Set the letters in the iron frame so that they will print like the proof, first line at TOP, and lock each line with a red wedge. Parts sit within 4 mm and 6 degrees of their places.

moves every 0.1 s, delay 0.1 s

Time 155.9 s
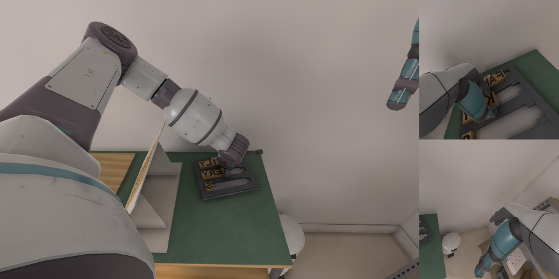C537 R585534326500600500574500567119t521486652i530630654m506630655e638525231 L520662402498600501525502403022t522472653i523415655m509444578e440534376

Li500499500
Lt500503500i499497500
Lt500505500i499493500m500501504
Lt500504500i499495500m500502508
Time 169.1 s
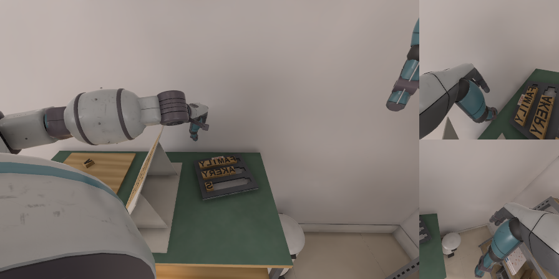C537 R585535326500600500574500568119t521486652i530630654m506630655e638526231 L491611408498595531462528412029t522476653i522408654m509446592e372570336

L452452504513519507500
L451450504511520508500
L450452505508520508500
L446467503505520509500
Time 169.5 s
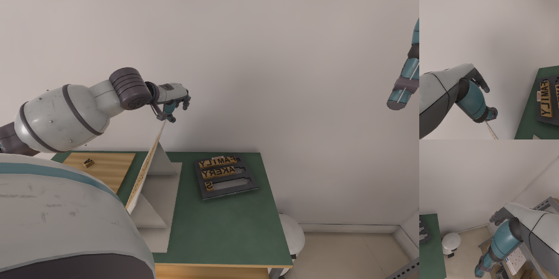C537 R585534326500600500574500568119t521486652i530630654m506630655e638525231 L472591410500589546437536431029t522476653i522408654m509446592e361584314

L440485501504519510500
L436508498503519510500
L436523495501520510500
L438533494500520510500
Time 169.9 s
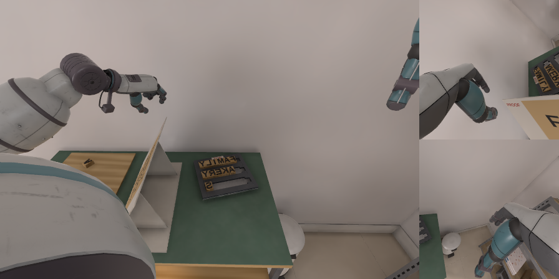C537 R585534326500600500574500568119t521486652i530630654m506630655e638526231 L448587410501586551417529453029t522476653i522408654m509446592e353585297

L440536494498520510500
L441538495496520510500
L441538495495520510500
L441537495494521509500e498497495
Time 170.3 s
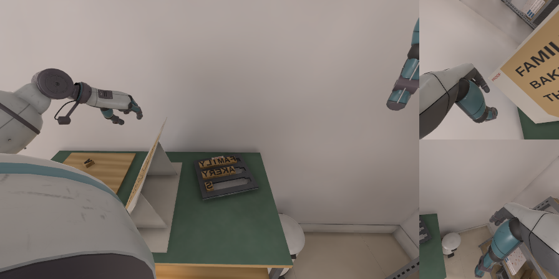C537 R585534326500600500574500568119t521486652i530630654m506630655e638525231 L424601407504587549404517478029t522476653i522408654m509446592e350588282

L440537494493521509500e498493502
L440537495492521508500e498489509
L440538495491521508500
L441537496491522507500
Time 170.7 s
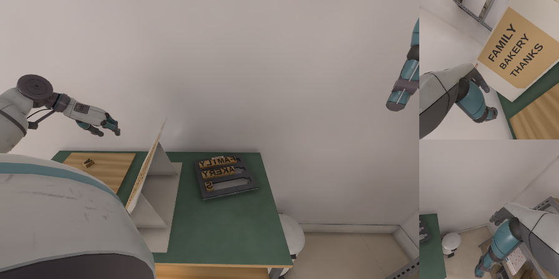C537 R585534326500600500574500568119t521486652i530630654m506630655e638526231 L400615404508591540400506505029t522476653i522408654m509446592e350587281

L441538495491522507500
L441538495491522506500e502483527
L441537495492522506500e503481530
L440537495493522505500e504477535
